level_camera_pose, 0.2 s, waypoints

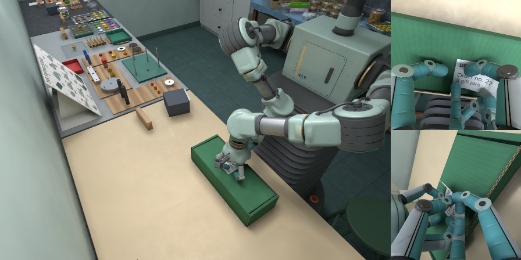R 121 693 558, -69 66 -31, 60 76 27, 1, tips 0 -8 146, 9 -4 145, 5 6 142. L 126 718 494, 0 100 0, -96 0 29, 30, tips 0 23 133, 20 -12 133, -20 -12 133. Base. Camera 805, -1 72 70, 100 2 0
R530673389431566469560576527001t500500500i500500500m500500500 L532680373500600500404500529030t500500500i500500500m500500500 B500500500

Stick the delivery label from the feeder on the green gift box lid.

R530674390431566469560576527033t501520488i463487466m520479475 L532682374500600500404500529030
